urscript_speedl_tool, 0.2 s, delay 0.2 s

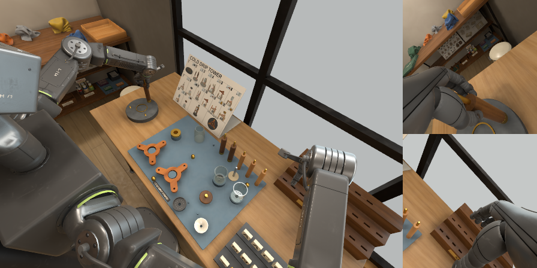R 306 485 254, 0 100 0, 66 0 76, 81, tips 13 -10 103, 18 89 104, 3 90 105, -11 90 102, -24 88 86. L -297 670 871, -1 100 0, 76 0 -65, 21, tips 13 -23 104, 20 -57 105, 5 -57 105, -8 -34 55, -18 -33 49. Base. Camera 820, 2 78 62, 100 -3 0

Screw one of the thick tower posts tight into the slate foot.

speedl(in_tool([-0.002, 0.000, 0.001, 0.00, 0.00, 0.00]), a=5) # right
rq_move(0) # right
set_thumb([0.000, 0.000, 0.000]) # right
set_index([0.000, 0.000, 0.000]) # right
set_middle([0.000, 0.000, 0.000]) # right
set_ring([0.000, 0.000, 0.000]) # right
set_little([0.000, 0.000, 0.000]) # right
speedl(in_tool([-0.002, 0.005, 0.002, 0.00, 0.03, 1.85]), a=5) # left
rq_move(243) # left
set_thumb([0.000, -0.006, -0.003]) # left
set_index([-0.001, 0.009, -0.001]) # left
set_middle([0.001, 0.009, -0.003]) # left
set_ring([0.000, 0.000, -0.006]) # left
set_little([-0.002, 0.001, -0.005]) # left
set_base([0.000, 0.000, 0.00])
